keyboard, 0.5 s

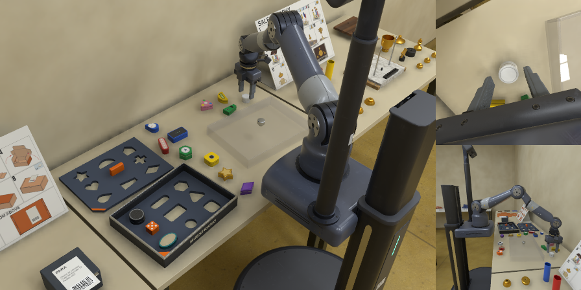R 145 1190 1721, 0 100 0, 63 0 -78, 54. Base. Camera 1232, 2 65 76, 100 -2 0

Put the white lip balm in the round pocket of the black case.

> f16
